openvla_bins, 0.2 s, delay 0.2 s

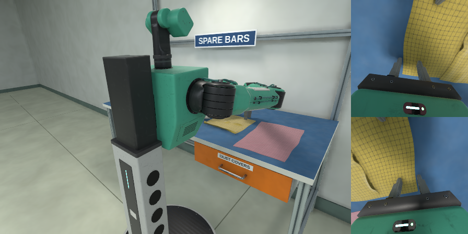R 508 0 1351, 6 93 36, 73 -28 62, 42. L 412 -32 1450, 5 93 36, -73 28 -63, 42. Base. Camera 1332, -5 -93 -36

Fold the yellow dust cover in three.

126 133 127 128 128 128 97 126 131 128 128 128 128 98 128 128 128
